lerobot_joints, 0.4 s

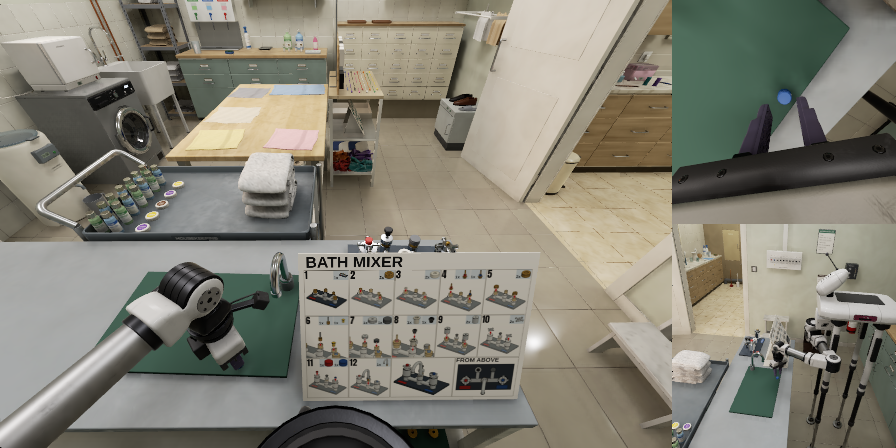R joints -112 91 91 140 90 89 18, 472 206 918, 0 0 -100, -73 -68 0, 31. Torso joints 662. Base. Camera 254 0 1461, 75 0 -66, 0 -100 0
{"j1.pos": -111.5, "j2.pos": 91.5, "j3.pos": 90.7, "j4.pos": 140.2, "j5.pos": 89.5, "j6.pos": 88.7, "j7.pos": 18.4, "grip.pos": 28, "t1.pos": 661.6, "forward.pos": 0.0, "left.pos": 0.0, "turn_left.pos": 0.0}

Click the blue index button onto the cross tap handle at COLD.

{"j1.pos": -111.3, "j2.pos": 89.6, "j3.pos": 96.4, "j4.pos": 139.9, "j5.pos": 95.2, "j6.pos": 86.4, "j7.pos": 18.2, "grip.pos": 28, "t1.pos": 661.7, "forward.pos": 0.0, "left.pos": 0.0, "turn_left.pos": 0.0}
